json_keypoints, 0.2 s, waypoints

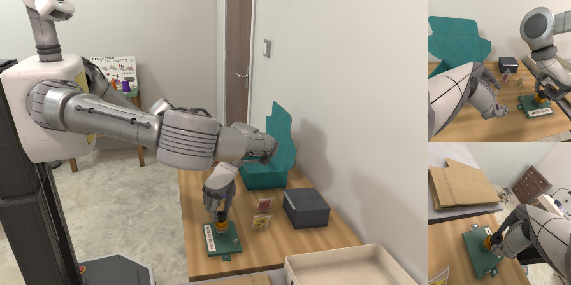R 473 -356 97, 0 0 -100, -88 -48 0, 17, tips 15 27 134, 16 73 136, 7 47 80, -11 43 71. L 471 -167 164, -3 -63 -78, -100 4 0, 28, tips 14 -20 134, 17 -82 135, 7 -47 81, -11 -43 71. Base. Camera 260 -990 636, 27 87 -42, 95 -30 -1
{"right": {"points": [473.1, -356.2, 216.6, 489.2, -347.6, 96.6, 457.0, -365.3, 96.6], "thumb": [14.7, 27.2, 134.2], "index": [16.5, 73.3, 136.0], "middle": [7.0, 46.8, 79.7], "ring": [-10.6, 43.1, 71.3]}, "left": {"points": [474.9, -91.7, 257.0, 447.6, -166.2, 163.8, 495.3, -168.4, 163.8], "thumb": [13.7, -20.3, 133.6], "index": [16.5, -81.6, 135.3], "middle": [6.6, -46.8, 80.6], "ring": [-11.1, -43.4, 70.9]}, "base": [0.0, 0.0, 0.000]}

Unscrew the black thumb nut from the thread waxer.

{"right": {"points": [473.5, -357.3, 216.6, 478.5, -347.4, 96.7, 467.8, -365.4, 96.6], "thumb": [16.7, 47.3, 128.5], "index": [19.4, 52.1, 129.0], "middle": [7.0, 46.8, 76.7], "ring": [-10.6, 43.1, 68.3]}, "left": {"points": [473.8, -91.3, 257.0, 446.3, -166.2, 164.1, 494.6, -168.2, 164.0], "thumb": [13.4, -20.3, 133.5], "index": [16.5, -81.5, 135.4], "middle": [6.6, -46.8, 79.4], "ring": [-11.1, -43.4, 70.8]}, "base": [0.1, -0.1, 0.000]}
